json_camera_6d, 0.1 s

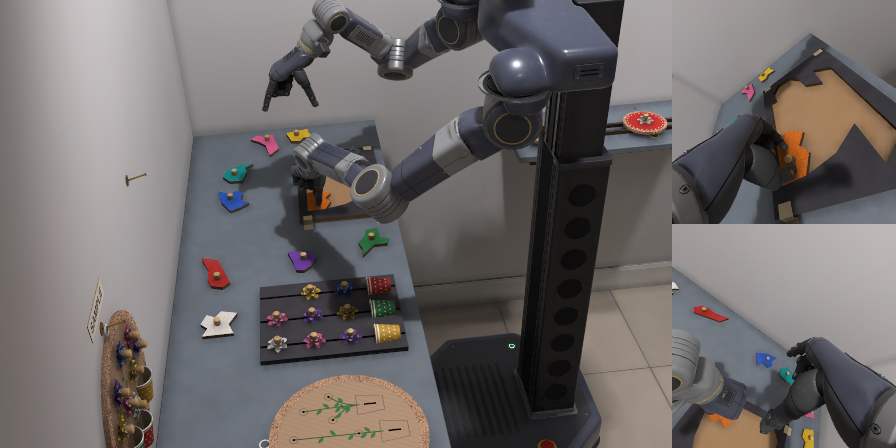R -109 -282 1962, 7 80 59, -99 10 -2, 72, tips 15 -12 123, 15 105 124, 6 44 75, -10 40 67, -22 38 63. L -48 -70 2090, 7 78 62, 20 60 -78, 13, tips 15 -27 124, 15 -67 125, 6 -44 74, -10 -40 66, -21 -39 59. Base. Camera 1992, -6 -80 -59
{"right": {"position": [-0.109, -0.282, 1.962], "rotation": [0.078, 0.587, -0.806, -0.995, 0.099, -0.024], "gripper": 0.072, "thumb": [0.015, -0.012, 0.123], "index": [0.015, 0.105, 0.124], "middle": [0.006, 0.044, 0.075], "ring": [-0.010, 0.040, 0.067], "little": [-0.022, 0.038, 0.063]}, "left": {"position": [-0.048, -0.070, 2.090], "rotation": [0.977, -0.177, 0.115, 0.200, 0.597, -0.777], "gripper": 0.013, "thumb": [0.015, -0.027, 0.124], "index": [0.015, -0.067, 0.125], "middle": [0.006, -0.044, 0.074], "ring": [-0.010, -0.040, 0.066], "little": [-0.021, -0.039, 0.059]}, "base": [0.000, 0.000, 0.000]}

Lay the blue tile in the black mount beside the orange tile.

{"right": {"position": [-0.109, -0.282, 1.962], "rotation": [0.078, 0.588, -0.805, -0.995, 0.099, -0.023], "gripper": 0.072, "thumb": [0.015, -0.012, 0.123], "index": [0.015, 0.106, 0.124], "middle": [0.006, 0.044, 0.075], "ring": [-0.010, 0.040, 0.067], "little": [-0.021, 0.039, 0.061]}, "left": {"position": [-0.048, -0.070, 2.090], "rotation": [0.977, -0.177, 0.115, 0.200, 0.597, -0.777], "gripper": 0.012, "thumb": [0.015, -0.028, 0.124], "index": [0.015, -0.067, 0.126], "middle": [0.006, -0.044, 0.074], "ring": [-0.010, -0.040, 0.066], "little": [-0.021, -0.039, 0.060]}, "base": [0.000, 0.000, 0.000]}
